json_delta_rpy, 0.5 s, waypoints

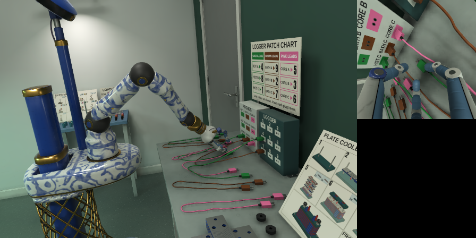R 654 -16 54, 72 6 -69, -68 -6 -73, 40, tips 0 -28 146, 25 14 146, -24 14 146. Base. Camera 257 -1191 547, 14 95 -26, 98 -18 -10

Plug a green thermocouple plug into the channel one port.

{"arm": {"position": {"x": 19.5, "y": -2.5, "z": -34.8}, "rotation": {"roll": 0.0, "pitch": 2.6, "yaw": 1.0}, "thumb": {"thumb_x": 0.0, "thumb_y": 0.5, "thumb_z": -0.3}, "index": {"index_x": 0.3, "index_y": 0.0, "index_z": 0.0}, "middle": {"middle_x": 0.1, "middle_y": 0.0, "middle_z": 0.0}}, "base": {"forward": 0.1, "left": 0.0, "turn_left": 0.0}}
